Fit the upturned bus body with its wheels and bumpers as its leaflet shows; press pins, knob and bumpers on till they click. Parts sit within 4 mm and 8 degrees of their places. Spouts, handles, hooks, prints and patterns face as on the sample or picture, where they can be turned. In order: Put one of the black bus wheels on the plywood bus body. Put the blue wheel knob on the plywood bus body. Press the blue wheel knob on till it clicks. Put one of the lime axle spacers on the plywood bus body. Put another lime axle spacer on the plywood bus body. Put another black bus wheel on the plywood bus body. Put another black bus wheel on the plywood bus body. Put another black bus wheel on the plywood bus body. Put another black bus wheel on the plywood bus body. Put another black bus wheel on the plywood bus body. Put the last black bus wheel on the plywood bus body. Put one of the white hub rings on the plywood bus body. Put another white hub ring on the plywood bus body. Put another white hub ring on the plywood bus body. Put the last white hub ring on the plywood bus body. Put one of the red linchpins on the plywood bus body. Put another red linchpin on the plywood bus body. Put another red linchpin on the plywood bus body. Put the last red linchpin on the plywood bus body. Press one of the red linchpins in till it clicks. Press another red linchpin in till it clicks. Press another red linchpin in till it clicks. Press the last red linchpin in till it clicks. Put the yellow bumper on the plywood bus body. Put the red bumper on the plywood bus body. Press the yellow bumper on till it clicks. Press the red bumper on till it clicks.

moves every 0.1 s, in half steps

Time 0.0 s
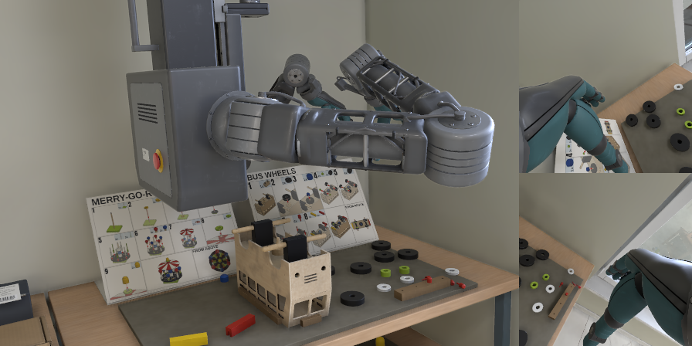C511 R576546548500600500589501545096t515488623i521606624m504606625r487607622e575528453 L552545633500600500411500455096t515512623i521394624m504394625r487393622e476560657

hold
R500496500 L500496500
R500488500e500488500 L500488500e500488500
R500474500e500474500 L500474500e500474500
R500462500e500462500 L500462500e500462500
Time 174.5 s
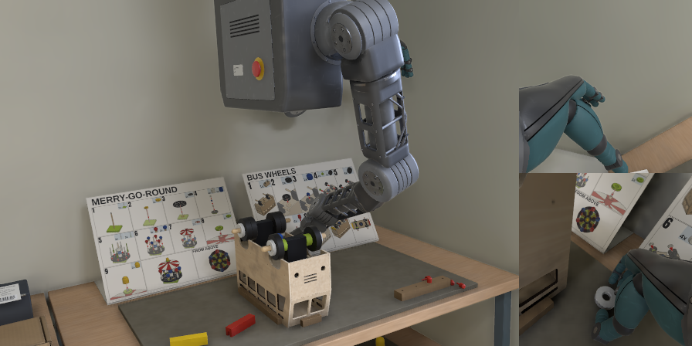C511 R511640615482596481427500568030t516516607i516578608m507544574r490540566e568555535 L602504660500600500411500455096t515512623i521394624m504394625r487393622e526519684

R502506500
hold
hold
hold
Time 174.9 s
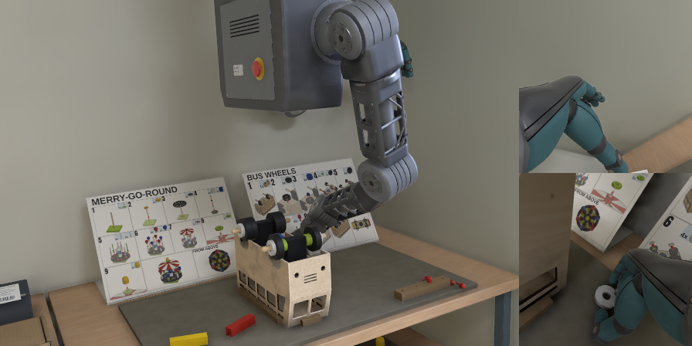C511 R511640616482596481427500568030t516516607i516578608m507544574r490540566e568554536 L602504660500600500411500455096t515512623i521394624m504394625r487393622e526519684

Rt500503500i501495500
Rt501510500i501493500
Rt499503499i500497499r500500499
R498502500t500507498i501495498m500500497r500500497
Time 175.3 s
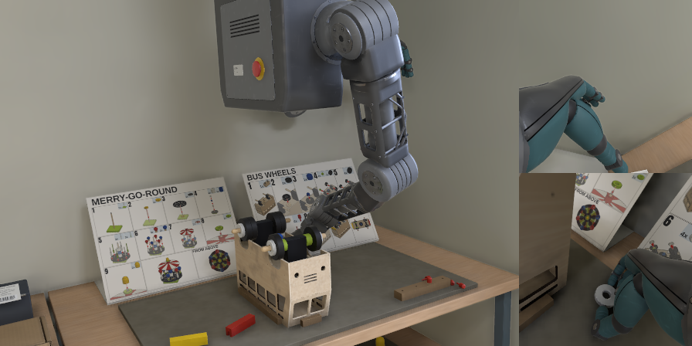C511 R511640615482596481427500568022t517521607i517572608m507544574r490540566e568554536 L603504660500600500411500455096t515512623i521394624m504394625r487393622e526519684

Rt500507498i501494498
Rt500507499m500500497r500500497
Rt500504500i500497500m500500497r500500497
Rt500503500m500500497
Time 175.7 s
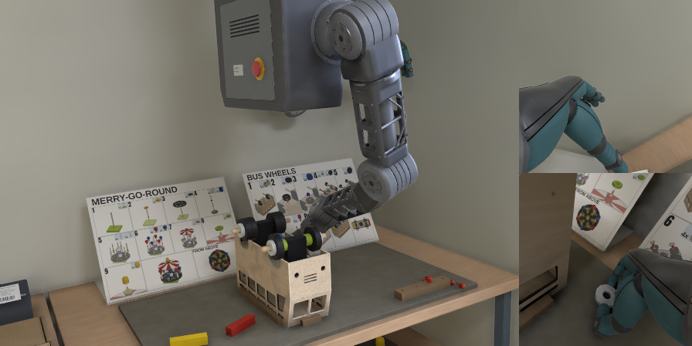C511 R511640615482596481427500568018t517523606i517570607m507544570r490540562e568555536 L602504660500600500411500455096t515512623i521394624m504394625r487393622e526519684

Rt500502500i500498500m500500497r500500497
Rm500500497
Rr500501498
hold
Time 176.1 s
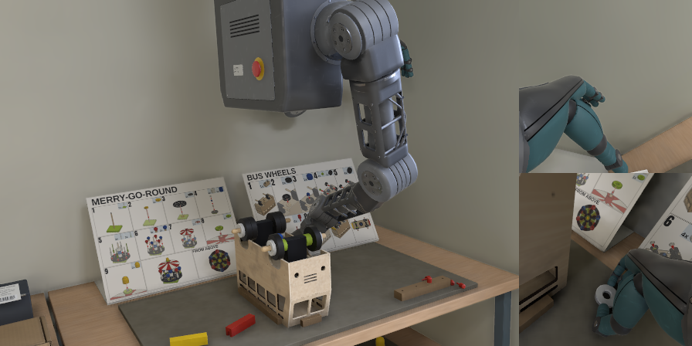C511 R511640616482596481427500568019t517523606i517570607m507544566r490541559e568555536 L602504660500600500411500455096t515512623i521394624m504394625r487393622e526519684

hold
hold
R500474500
R502450499498502501500
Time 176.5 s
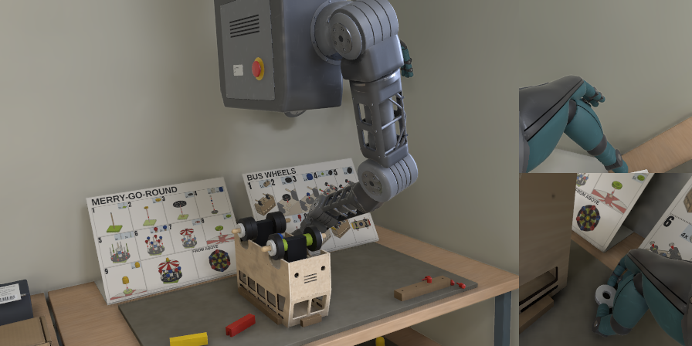C511 R511639615482596481427500568019t517523606i517571607m507544566r490541559e568555535 L602504660500600500411500455096t515512623i521394624m504394625r487393622e526519684

R505442497488510505500
R505452495477516511500t500504499i501496499
R505460495470520513500t500503499e516494504
R510466494468520512500
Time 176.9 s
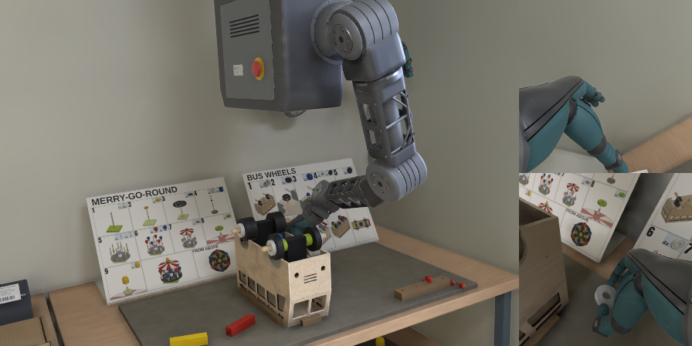C511 R511628614474592470434505575018t517523606i517570607m507544566r490541559e572554533 L602504660500600500411500455096t515512623i521394624m504394625r487393622e526519684

R510470492468520512500i500497499
R508472492470522513500
R508474494470522513500
R508476492470520513500
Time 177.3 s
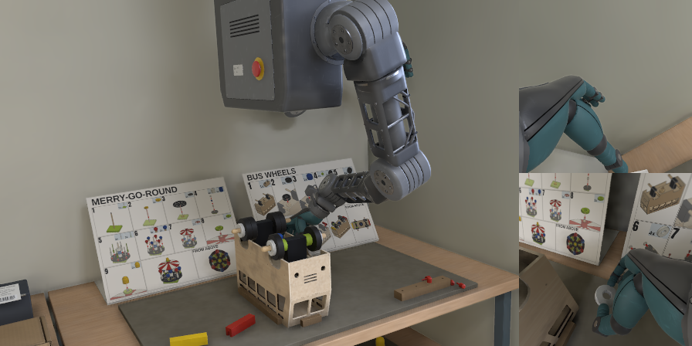C511 R513622612461581456445517581018t517524606i517570607m507544566r490541559e574554533 L602504660500600500411500455096t515512623i521394624m504394625r487393622e526519684

R508476492470520513500
R509478490470520513500
R509480490470520513500
R509480490470520513500
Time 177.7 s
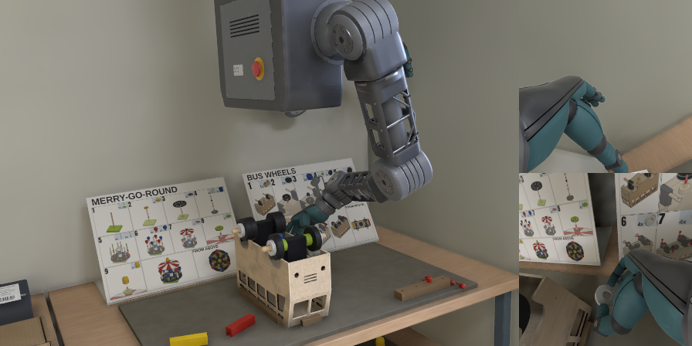C511 R514617610447566447454530584018t517524606i517570607m507544566r490541559e575554532 L602504660500600500411500455096t515512623i521394624m504394625r487393622e526519684

R509480490470520513500
R509480488470520513500
R509482488470520513500
R509482488470520513500
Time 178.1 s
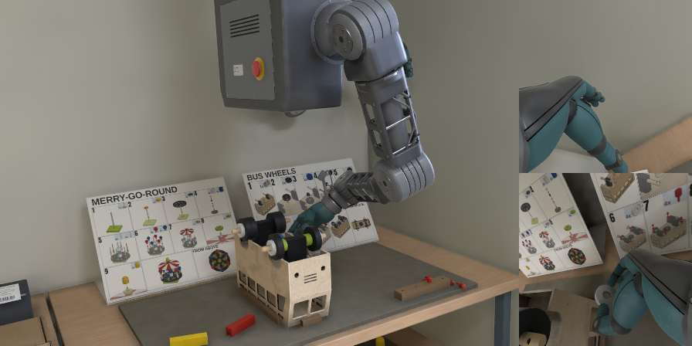C511 R515612607434549443463545581018t517524606i517570607m507544566r490541559e575554530 L602504660500600500411500455096t515512623i521394624m504394625r487393622e526519684

R509480488470522513500
R508480485470522513500
R508482484470520513500
R508482485470520513500
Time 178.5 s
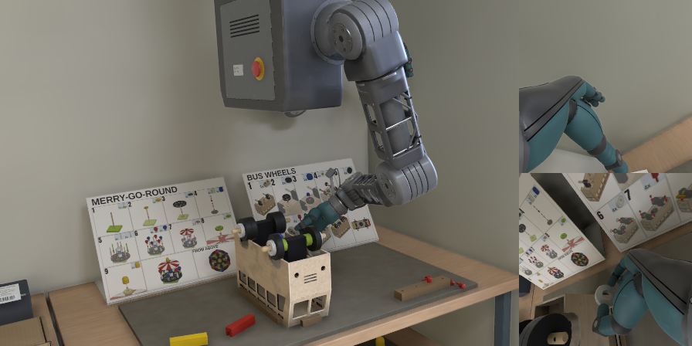C511 R517607605422530446470559575018t517524606i517570607m507544566r490541559e576555526 L602504660500600500411500455096t515512623i521394624m504394625r487393622e526519684

R508480485470520513500
R508478484470520513500
R506478483470520513500
R505478481470520513500
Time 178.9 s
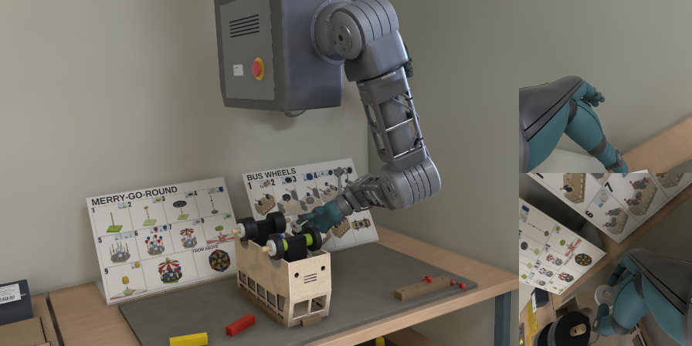C511 R518602602412511453475571565018t517524606i517570607m507544566r490541559e576556521 L602504660500600500411500455096t515512623i521394624m504394625r487393622e526519684

R503478478470520513500
R504476476470520513500
R501476473470520513500e505502456
R495478472472520513500
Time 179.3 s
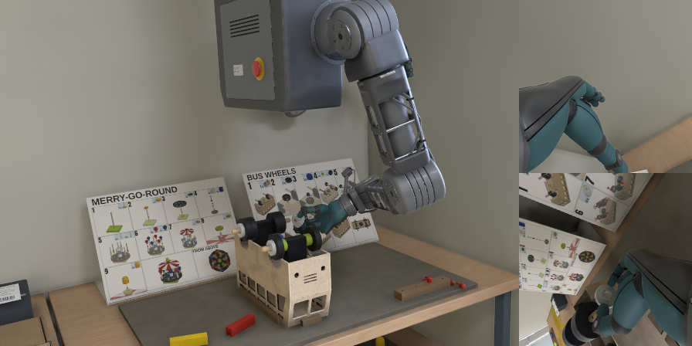C511 R518597598406495466476582552018t517524606i517570607m507544566r490541559e576557513 L602504660500600500411500455096t515512623i521394624m504394625r487393622e526519684

R490488475477516511500
R486496482484510506500
R492500492493504504500
hold
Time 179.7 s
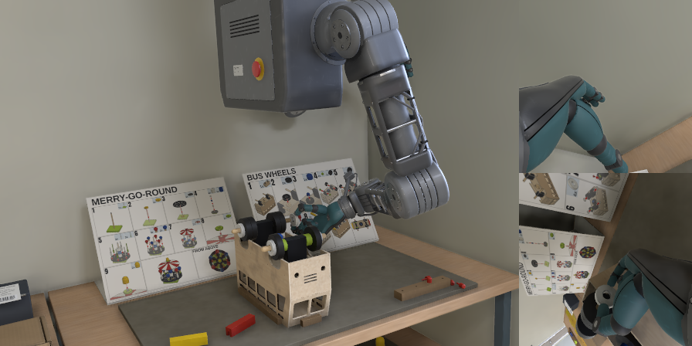C511 R516595594404486475476587544018t517524606i517570607m507544566r490541559e575557507 L602504660500600500411500455096t515512623i521394624m504394625r487393622e526519684

R500500500500500500500
hold
hold
R496500499500502502500
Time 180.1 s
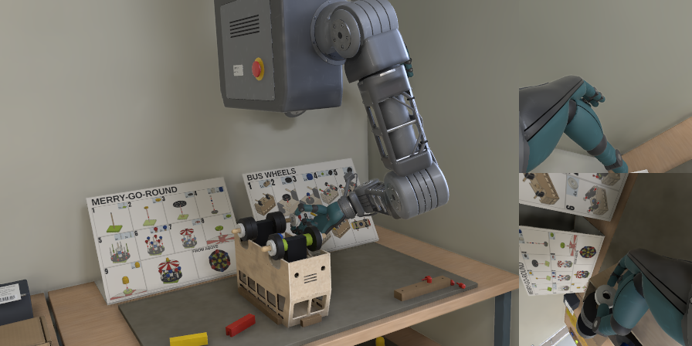C511 R516595594404486475476587544018t517524606i517570607m507544566r490541559e575557507 L602504660500600500411500455096t515512623i521394624m504394625r487393622e526519684

R493500496
R489500493500500502500
R485500492
R474500487
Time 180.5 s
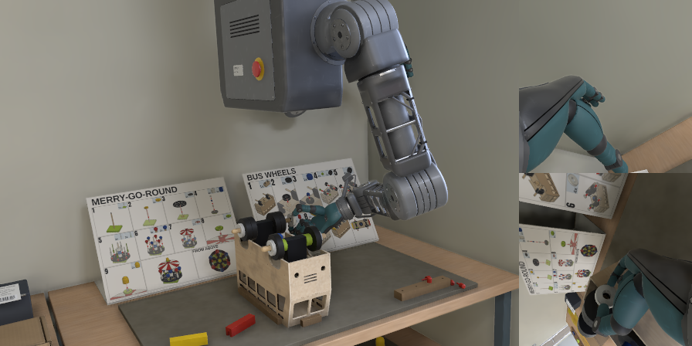C511 R514594593404484475475586544018t517524606i517570607m507544566r490541559e574557506 L602504660500600500411500455096t515512623i521394624m504394625r487393622e526519684

R468500481
R471502482
R480500491
R490500498
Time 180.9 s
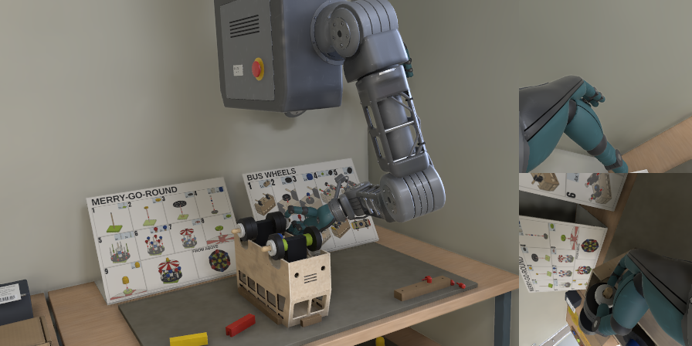C511 R509594590404484475475586544018t517523606i517570607m507544566r490541559e572558503 L602504660500600500411500455096t515512623i521394624m504394625r487393622e526519684

R494500499
hold
Rt500504499i501496499
Rt499503499i500497499m500501500
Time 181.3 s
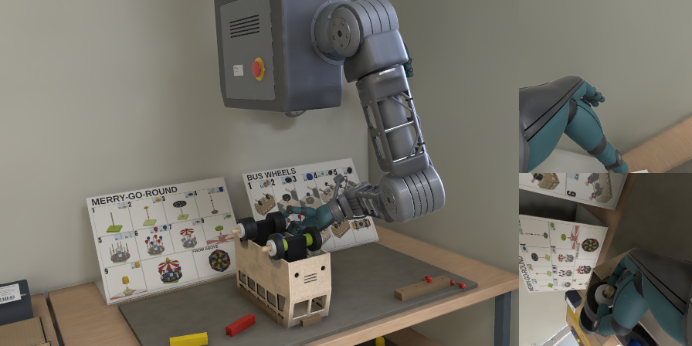C511 R508594590404485475475586544018t517523606i517570607m507544566r490541559e572558503 L603504660500600500411500455096t515512623i521394624m504394625r487393622e526519684

hold
R498500500
hold
Rt500502500i500498500
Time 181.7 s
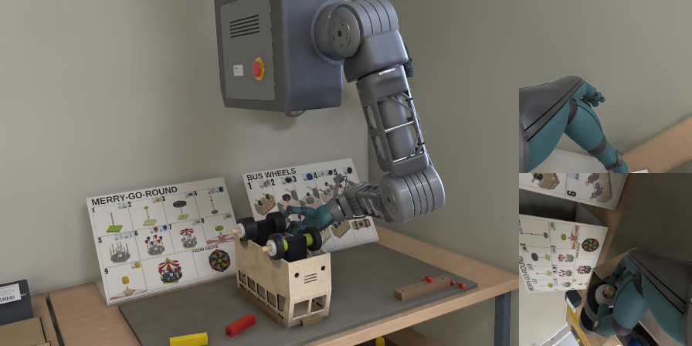C511 R508594590404484475475586544019t516524606i517570607m507545566r490541559e572558503 L602504660500600500411500455096t515512623i521394624m504394625r487393622e526519684

Rt501500500i500499500
Rt500498500i500502500
Rt499495500i499504500
Rt497494501i499506500m500499502r500500502
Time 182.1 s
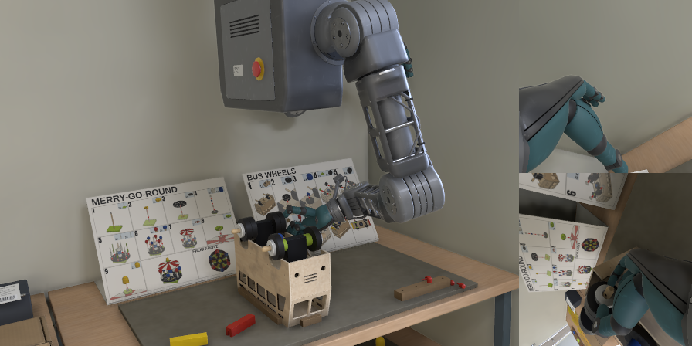C511 R508594590404484475475586544022t517521606i517572607m507545566r490541559e572558503 L602504660500600500411500455096t515512623i521394624m504394625r487393622e526519684

Rt499495500m500499505r500499504
Rt500498500m500500506r500499505
Rm500500505r500499505
Rm500500503
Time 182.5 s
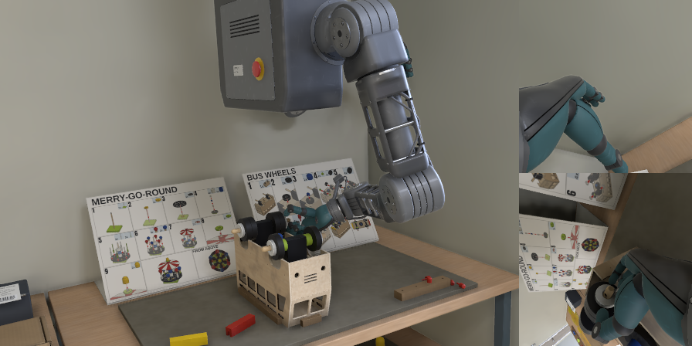C511 R508594590404484475475586544028t515517607i516576607m507544572r490540564e572558503 L602504660500600500411500455096t515512623i521394624m504394625r487393622e526519684

Rm500500502r500500502
hold
hold
R526502511
R546502520
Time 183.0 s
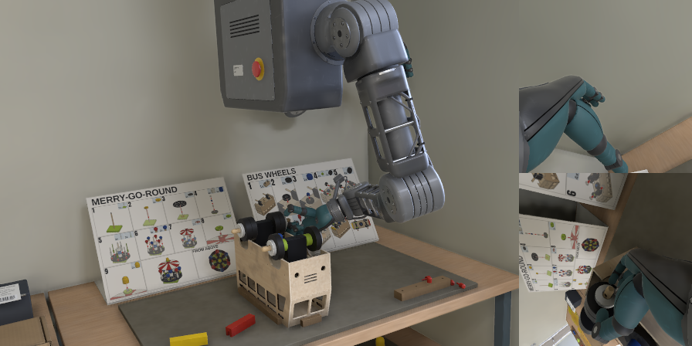C511 R509595590404484475475586543028t516517607i516576607m507544574r490540566e572558503 L602504660500600500411499455096t515512623i521394624m504394625r487393622e526519684

R541502519
hold
hold
hold
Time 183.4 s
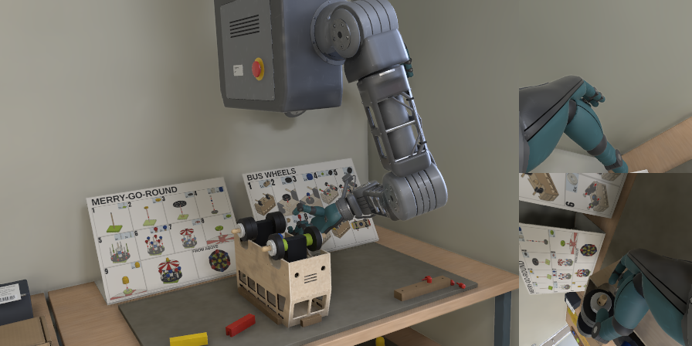C511 R514595593404484475475586544028t516517607i516576607m507544574r490540566e574557506 L602504660500600500411500455096t515512623i521394624m504394625r487393622e526519684

R546506499502504486500t501506499i501494500
R590514496503508474500t501508500i500497500
R616520488503510466500t501511497i501490497m500500498r500500498
R608522482503508464500t501507500i500495500m500500501r500500501
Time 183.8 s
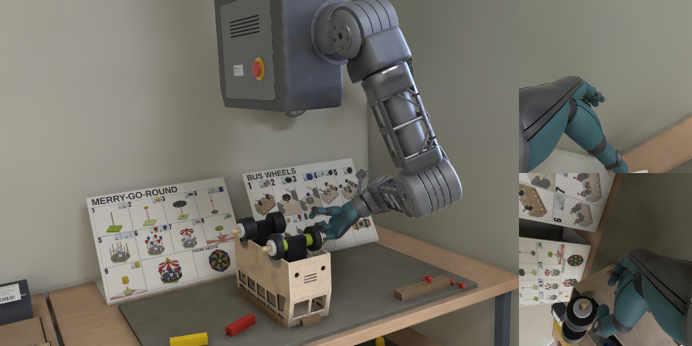C511 R529598592402499480490588546019t516524606i517572607m507544573r490540565e581555501 L603504660500600500411500455096t515512623i521394624m504394625r487393622e526519684

R596522479504508462500r500500501
R590520478504510460500t500499501i500497502
R584518478504510462500t500499501
R580518479504510462500t500501500
